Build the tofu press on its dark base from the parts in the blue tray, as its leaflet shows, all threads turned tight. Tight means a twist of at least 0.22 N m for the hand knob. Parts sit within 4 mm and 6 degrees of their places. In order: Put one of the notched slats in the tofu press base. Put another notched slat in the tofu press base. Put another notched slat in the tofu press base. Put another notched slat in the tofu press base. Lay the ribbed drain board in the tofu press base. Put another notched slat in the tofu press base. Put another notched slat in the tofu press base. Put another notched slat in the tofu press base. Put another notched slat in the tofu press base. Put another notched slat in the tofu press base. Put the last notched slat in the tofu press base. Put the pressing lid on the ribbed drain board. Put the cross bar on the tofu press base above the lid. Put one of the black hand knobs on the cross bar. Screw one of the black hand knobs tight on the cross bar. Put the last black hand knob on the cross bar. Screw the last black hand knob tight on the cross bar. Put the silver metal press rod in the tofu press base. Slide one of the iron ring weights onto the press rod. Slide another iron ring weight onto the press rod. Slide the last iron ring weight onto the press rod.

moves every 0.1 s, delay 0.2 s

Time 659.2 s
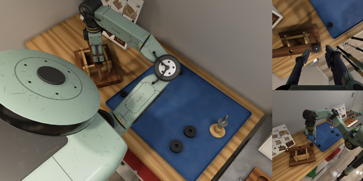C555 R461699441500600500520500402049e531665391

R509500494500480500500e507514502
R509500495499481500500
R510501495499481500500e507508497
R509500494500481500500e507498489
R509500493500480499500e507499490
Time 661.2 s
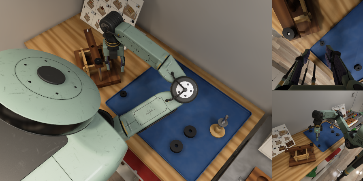C555 R481709429500600500600500507049e546675374

R510539494500480500500e510514485
R509539494500481500500e510517487
R509538494500482500500
R509538495500482500500
R507534496500485500500
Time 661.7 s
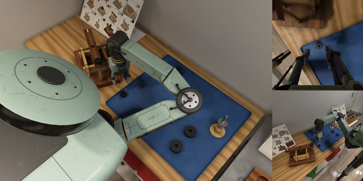C555 R486730426500600500591500541049e552683367

R505528497500490500500
R503517498500495500500
R501507499500498500500
hold
hold
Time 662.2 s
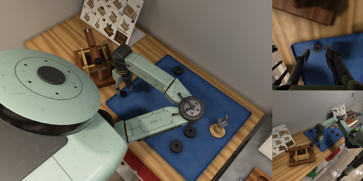C555 R488744424500600500581500558049e555694364

R500505500
R500512500
R500517500
R500519500
R500516500
R500511500
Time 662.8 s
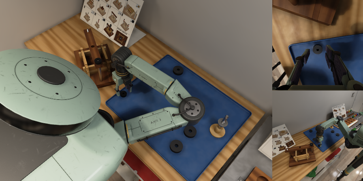C555 R488748424500600500581500558049e556696364

R500506500
hold
hold
hold
R500500500500500500470
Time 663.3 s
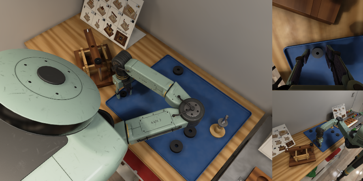C555 R488754424500600500581500558049e556698364

hold
hold
hold
hold
hold
hold
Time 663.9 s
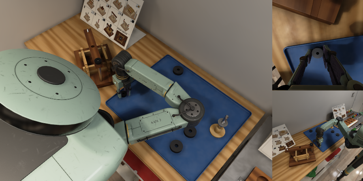C555 R488754424500600500581500558033e556698364

hold
R500491500
R499476502
R498463509500497499500
R496458521500493499500e490482522
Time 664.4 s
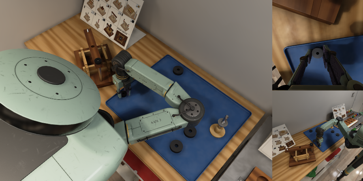C555 R488752424500600500581500558032e556698364

R493460533500490500500e486481530
R490464540500488500500e481469531
R488466542500487500500e478467531
R486465543500486500500
R484465542501486500500
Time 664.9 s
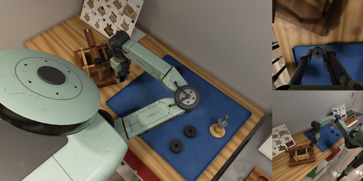C555 R486733436500600500573500568032e550686375

R483465540501486500500
R481465540501486500500
R479466539501486499500
R477469539501486499500
R473474539501485500500
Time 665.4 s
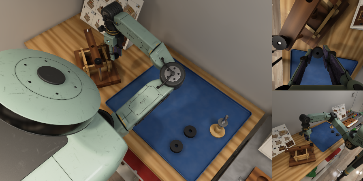C555 R477714458500600499553501585032e536676393

R469481540501484500500
R466487541501483499500
R463491540501483499500
R460493539501482500500
R459496536501483500500
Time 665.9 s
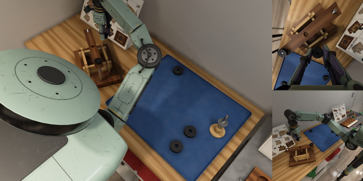C555 R462702479500600499528501596032e513672411

R459500533502484499500
R466507526502487499500
R478516516502492500500
R489518509501496500500
R497511504
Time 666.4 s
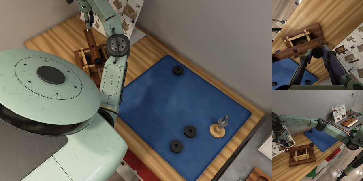C555 R442700496500600499499501600032e484672423

hold
hold
R500503500
R500505500
R501506500
